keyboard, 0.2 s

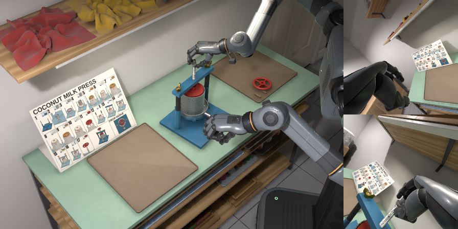R 95 1115 1440, -47 88 9, -86 -47 18, 21, tips 16 27 124, 25 66 125, 6 63 123, -13 41 57. L 134 1003 910, -33 94 7, 92 34 -20, 24, tips 17 -18 124, 26 -74 125, 6 -44 75, -13 -40 66. Base. Camera 2236, 0 70 71, 100 0 0

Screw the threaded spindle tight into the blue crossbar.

R> r1 s1 q19 z2 thumb 0 -1 0 index 0 1 0
